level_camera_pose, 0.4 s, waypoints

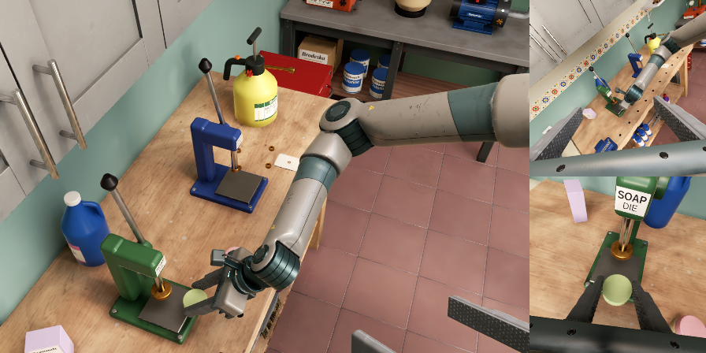R -153 949 523, -66 74 15, 22 0 98, 51. L 153 474 229, -52 50 69, 86 29 43, 128. Camera 1031, 0 73 68, 100 0 0
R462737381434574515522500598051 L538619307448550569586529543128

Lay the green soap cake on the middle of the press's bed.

R459739381434574514521500598041
